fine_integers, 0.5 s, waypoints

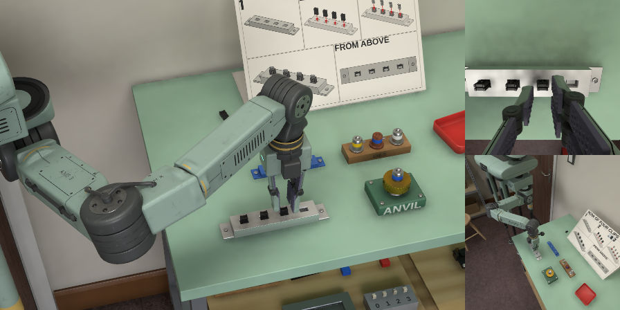R 632 -256 60, 0 0 -100, 97 -26 0, 21. Base. Camera 86 -1140 1121, 33 66 -67, 88 -47 -3
63235,-25607,5969,24876,19147,-56,2108,0,0,0

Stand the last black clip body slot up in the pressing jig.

64405,-17044,11334,24391,19728,66,2776,5,0,0
